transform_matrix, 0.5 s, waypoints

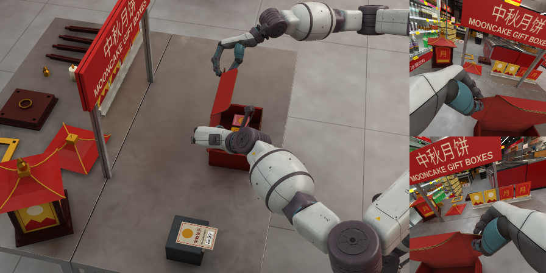R 775 -201 1001, 16 69 -70, 97 -22 0, 13, tips 22 40 153, 29 73 154, 6 74 154. L 767 115 1002, 19 -68 -70, -96 -26 -1, 2, tips 21 -45 154, 30 -67 156, 6 -68 156. Base. Camera 538 1250 2246, 14 -66 -74, -98 -21 0
right matrix: 0.156 0.975 0.159 0.775 0.687 -0.223 0.691 -0.201 0.709 0.001 -0.705 1.001; gripper: 0.013; thumb: 0.022 0.040 0.153; index: 0.029 0.073 0.154; middle: 0.006 0.074 0.154
left matrix: 0.182 -0.965 0.191 0.767 -0.680 -0.264 -0.684 0.115 0.711 -0.006 -0.704 1.002; gripper: 0.002; thumb: 0.021 -0.045 0.154; index: 0.030 -0.067 0.156; middle: 0.006 -0.068 0.156
base: 0.000 0.000 0.000

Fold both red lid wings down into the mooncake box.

right matrix: 0.188 0.960 0.207 0.770 0.646 -0.279 0.710 -0.200 0.740 0.000 -0.673 1.000; gripper: 0.000; thumb: 0.021 0.046 0.153; index: 0.029 0.064 0.155; middle: 0.006 0.067 0.154
left matrix: 0.228 -0.938 0.262 0.760 -0.625 -0.347 -0.699 0.113 0.747 -0.004 -0.665 1.000; gripper: 0.000; thumb: 0.022 -0.054 0.151; index: 0.030 -0.062 0.152; middle: 0.006 -0.064 0.153
base: 0.000 0.000 -0.001
